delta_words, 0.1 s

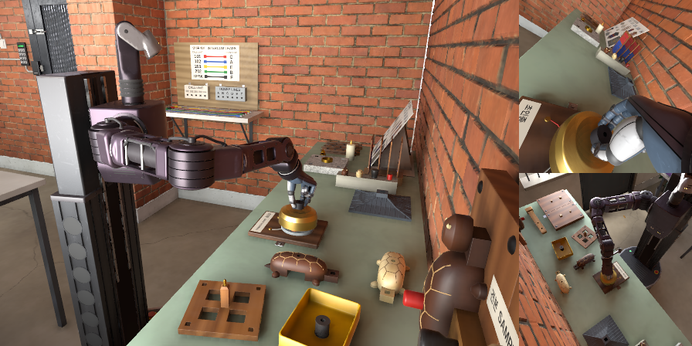R 113 415 922, 0 100 0, 76 0 65, 22, tips 12 23 104, 20 57 105, 5 57 105, -9 36 47, -18 35 43. Base. Camera 506, 0 33 94, 100 -1 0

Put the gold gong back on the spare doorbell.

R right 1 down 2 close 15t501516495i499493498m500492497r500500500l501499501 B500500500
